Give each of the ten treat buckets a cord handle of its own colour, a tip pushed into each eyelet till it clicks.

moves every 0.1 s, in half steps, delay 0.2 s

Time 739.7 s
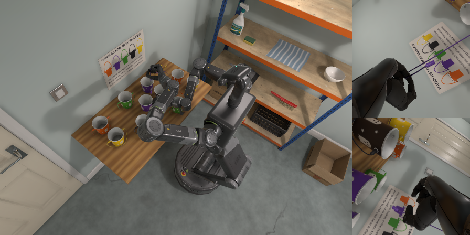C559 R486780456439519577421500438011t518528606i518566607m507543574r490540566l479539560e561751505 L472725462404512526473500404000t517460606i519450607m507455563r490457556l478458551e487703354

R498500510
R490504520
R486508526
R483510534
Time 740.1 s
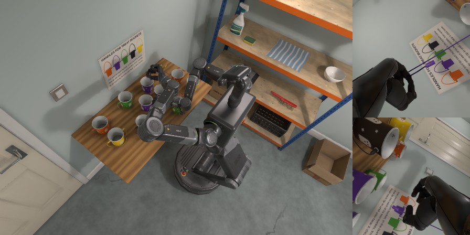C559 R485780457439519577421500438011t518528606i518566607m507543574r490540566l479539560e562751506 L472725462404512526473500404000t517460606i519450607m507455563r490457556l478458551e487703354

R479510538e512500514
R479510536e510496512
R483508530
R488504522
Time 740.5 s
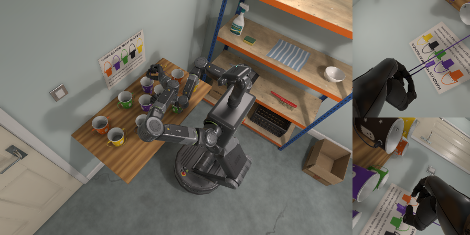C559 R482782463440519577421500438011t518528606i518566607m507543574r490540566l479539560e564751508 L473725462404512526473500404000t517460606i519450607m507455563r490457556l478458551e487703354

R494502516
R498500508
hold
L502498500500498500500
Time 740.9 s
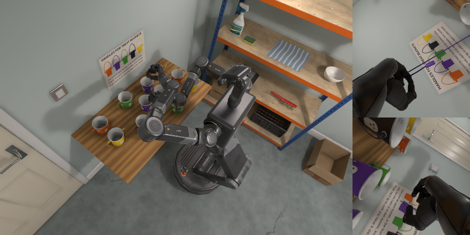C559 R479784468440519577421500438011t518528606i518566607m507543574r490540566l479539560e565751510 L473725462404512526473500404000t517460606i519450607m507455563r490457556l478458551e487703354

hold
hold
hold
hold
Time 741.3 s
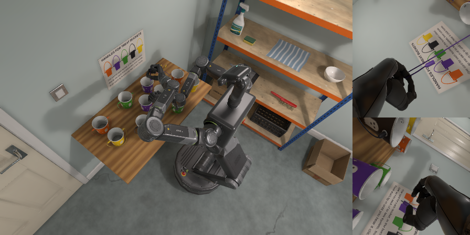C559 R478784468439519577421500438011t518528606i518566607m507543574r490540566l479539560e565751510 L472725462404513526474500403000t517460606i519450607m507455563r490457556l478458551e487703354

hold
hold
hold
hold
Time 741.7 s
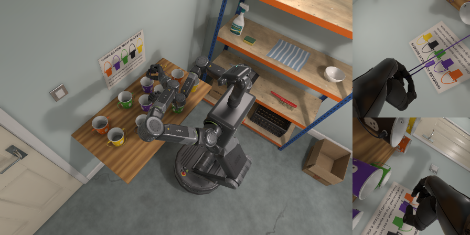C559 R478784468439519577421500438011t518528606i518566607m507543574r490540566l479539560e565751510 L472725462404513526474500403000t517460606i519450607m507455563r490457556l478458551e487703354

hold
hold
hold
L504496500
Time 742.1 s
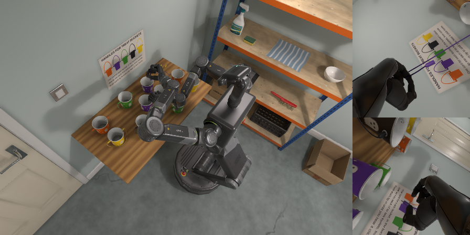C559 R478784468439519577421500438011t518528606i518566607m507543574r490540566l479539560e565751510 L472725462404513526474500403000t517460606i519450607m507455563r490457556l478458551e487703354

hold
hold
hold
hold
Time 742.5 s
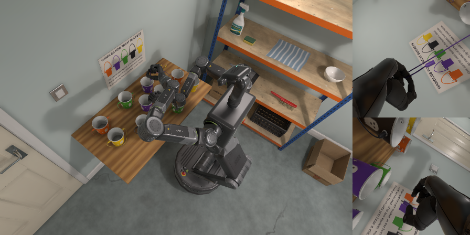C559 R478784468439519577421500438011t518528606i518566607m507543574r490540566l479539560e565751510 L472725462404513526474500403000t517460606i519450607m507455563r490457556l478458551e487703354

hold
hold
hold
hold
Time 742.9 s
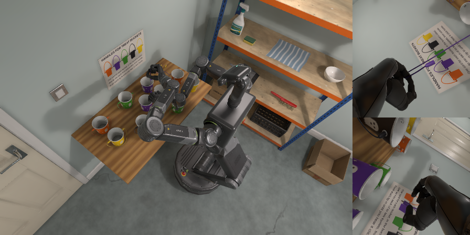C559 R478784468439519577421500438011t518528606i518566607m507543574r490540566l479539560e565751510 L472725462404513526474500403000t517460606i519450607m507455563r490457556l478458551e487703354

hold
hold
hold
hold
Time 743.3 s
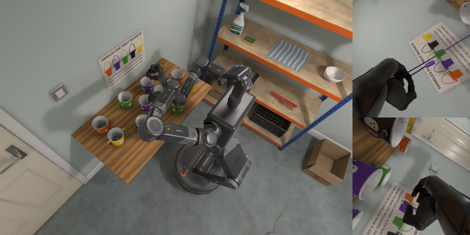C559 R478784468439519577421500438011t518528606i518566607m507543574r490540566l479539560e565751510 L472725462404513526474500403000t517460606i519450607m507455563r490457556l478458551e487703354

hold
hold
hold
hold
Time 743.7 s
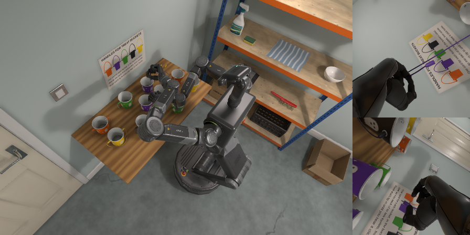C559 R478784468439519577421500438011t518528606i518566607m507543574r490540566l479539560e565751510 L472725462404513526474500403000t517460606i519450607m507455563r490457556l478458551e487703354

R502498504
R500498506
R496498510
R494500512
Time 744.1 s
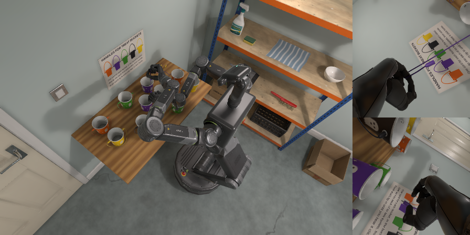C559 R478784468439519577421500438011t518528606i518566607m507543574r490540566l479539560e566751510 L472725462404513526474500403000t517460606i519450607m507455563r490457556l478458551e487703354

R492500514
R494500514
R496498512
R498498508
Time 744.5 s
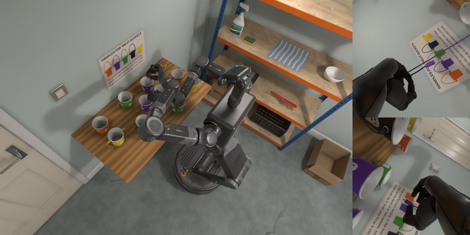C559 R477784470440519577421500438011t518528606i518566607m507543574r490540566l479539560e566751511 L472725462404513526474500403000t517460606i519450607m507455563r490457556l478458551e487703354

R500498504
L504498500
R502498500
hold
